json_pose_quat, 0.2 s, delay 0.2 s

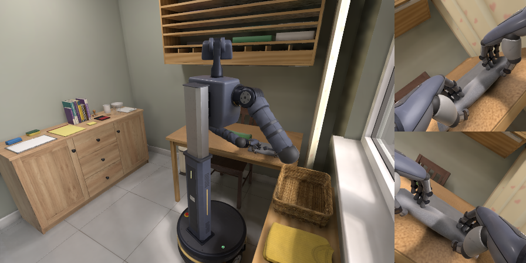R 440 -221 66, 39 33 -86, 80 35 49, 27, tips 15 26 125, 21 68 125, 4 69 125, -13 68 122, -28 70 109. L 395 -98 65, 47 -5 -88, -88 -1 -47, 27, tips 15 -26 124, 21 -67 126, 4 -68 125, -12 -68 121, -27 -70 109. Base. Camera -808 -811 788, 60 70 -39, 75 -66 -3
{"right": {"position": [0.440, -0.221, 0.066], "rotation": [0.079, 0.512, 0.817, 0.253], "gripper": 0.027, "thumb": [0.015, 0.026, 0.125], "index": [0.021, 0.068, 0.125], "middle": [0.004, 0.069, 0.125], "ring": [-0.013, 0.068, 0.122], "little": [-0.028, 0.070, 0.109]}, "left": {"position": [0.395, -0.098, 0.065], "rotation": [0.154, -0.685, 0.686, -0.193], "gripper": 0.027, "thumb": [0.015, -0.026, 0.124], "index": [0.021, -0.067, 0.126], "middle": [0.004, -0.068, 0.125], "ring": [-0.012, -0.068, 0.121], "little": [-0.027, -0.070, 0.109]}, "base": [0.000, 0.000, 0.000]}

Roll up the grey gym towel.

{"right": {"position": [0.446, -0.220, 0.069], "rotation": [0.065, 0.533, 0.812, 0.229], "gripper": 0.015, "thumb": [0.015, 0.033, 0.124], "index": [0.021, 0.062, 0.125], "middle": [0.004, 0.062, 0.125], "ring": [-0.013, 0.061, 0.122], "little": [-0.028, 0.062, 0.109]}, "left": {"position": [0.401, -0.094, 0.068], "rotation": [0.126, -0.684, 0.696, -0.176], "gripper": 0.014, "thumb": [0.015, -0.032, 0.124], "index": [0.021, -0.058, 0.126], "middle": [0.004, -0.060, 0.125], "ring": [-0.012, -0.060, 0.121], "little": [-0.027, -0.062, 0.109]}}
